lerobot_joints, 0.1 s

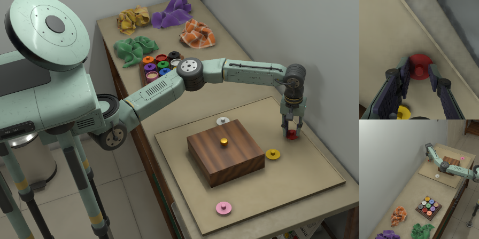R joints -20 100 96 58 -102 -91 -89, 877 -103 41, 0 0 -100, 78 -62 0, 32. Torso joints 617. Base. Camera 201 -1272 1290, 16 74 -65, 94 -31 -12
{"j1.pos": -20.0, "j2.pos": 100.1, "j3.pos": 95.7, "j4.pos": 57.9, "j5.pos": -101.8, "j6.pos": -90.8, "j7.pos": -88.8, "grip.pos": 27, "t1.pos": 617.3, "forward.pos": 0.0, "left.pos": 0.0, "turn_left.pos": 0.0}

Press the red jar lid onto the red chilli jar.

{"j1.pos": -20.0, "j2.pos": 100.1, "j3.pos": 95.7, "j4.pos": 57.8, "j5.pos": -101.8, "j6.pos": -90.8, "j7.pos": -88.8, "grip.pos": 0, "t1.pos": 617.3, "forward.pos": 0.0, "left.pos": -0.1, "turn_left.pos": 0.0}
